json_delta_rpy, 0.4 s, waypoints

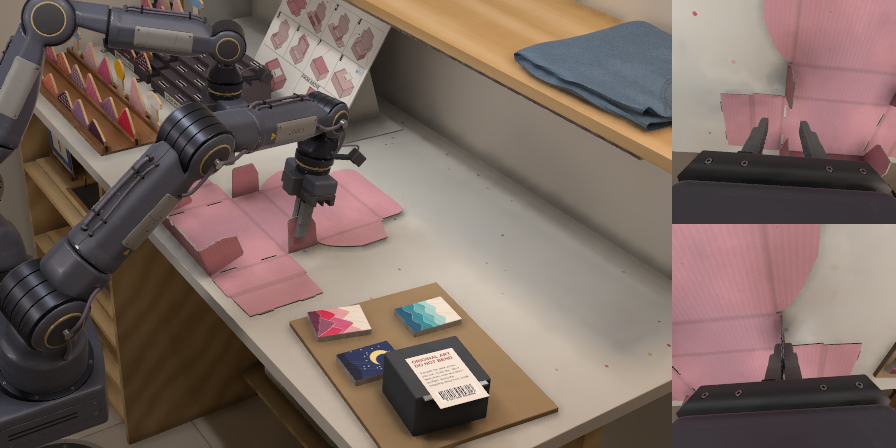R 555 -121 46, -22 0 -98, -1 -100 0, 2. L 520 110 107, -8 0 -100, -1 -100 0, 44. Base. Camera -262 -1525 1043, 46 72 -52, 85 -53 2

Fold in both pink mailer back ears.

{"right": {"position": {"x": -20.6, "y": -0.1, "z": 4.2}, "rotation": {"roll": -0.3, "pitch": -25.4, "yaw": 0.0}, "grip": 0.03}, "left": {"position": {"x": -2.3, "y": -0.7, "z": -26.3}, "grip": 0.35}, "base": {"forward": 0.0, "left": -0.2, "turn_left": 0.0}}
